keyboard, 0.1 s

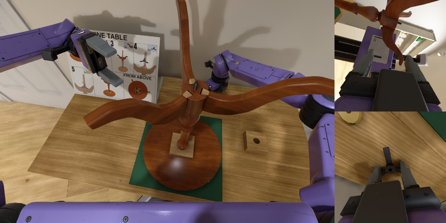R 220 627 483, 0 100 0, -82 0 -57, 49. L -135 279 302, 75 -2 -66, 5 -100 8, 80. Base. Head 0 58. Camera 641, 0 85 53, 100 0 0

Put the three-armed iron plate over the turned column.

R> x36
